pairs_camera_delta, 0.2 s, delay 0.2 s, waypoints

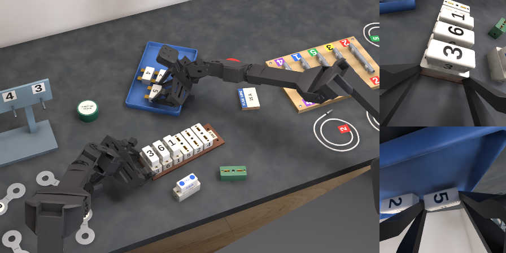R -90 -92 1720, -74 28 61, -22 75 -62, 49. L -112 98 1579, 55 16 82, 56 66 -51, 65. Camera 1309, 3 -63 -78

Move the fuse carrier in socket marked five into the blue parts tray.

R: position x=-2 y=+2 z=+8 rotation rx=+0.8 ry=-0.2 rz=+0.0 grip=-10 | L: position x=+0 y=+0 z=+0 rotation rx=-0.2 ry=+0.1 rz=+0.6 grip=-6
